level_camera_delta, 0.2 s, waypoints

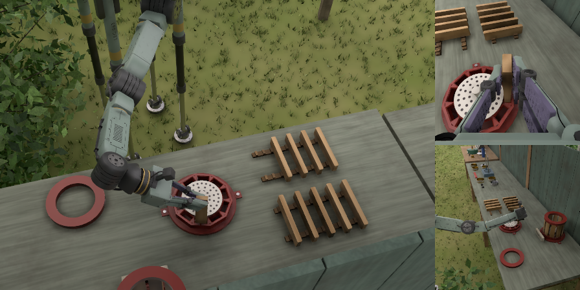R -1 1113 604, 85 53 -2, -2 0 -100, 13. Base. Camera 2058, 4 82 57, 100 -5 0

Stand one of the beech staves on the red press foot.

R500501500500499500487 B500500500
